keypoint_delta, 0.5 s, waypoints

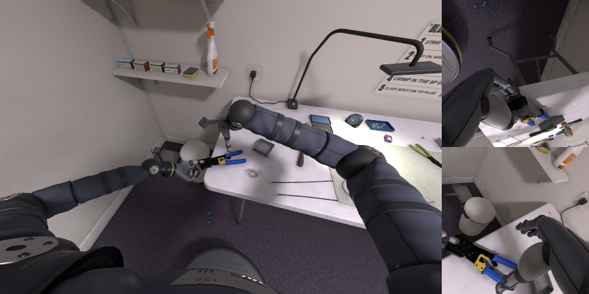R 16 433 423, 0 100 0, -25 0 97, 96, tips 15 -13 123, 21 106 124, 4 106 126, -13 107 122, -28 104 102. L -88 572 396, 91 0 41, 0 -100 1, 13, tips 14 -32 124, 23 -59 125, 7 -60 125, -10 -43 55, -22 -42 51. Base. Head 9 49. Camera 1324, 0 75 66, 100 0 0

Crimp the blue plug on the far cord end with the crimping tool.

R501500500500500499500501499t500501500i501500500m500500500r500500499l500501500 L500503500500513500500487501t503471487i499515494m499515492r500500500l500500500 B500500499 E500500
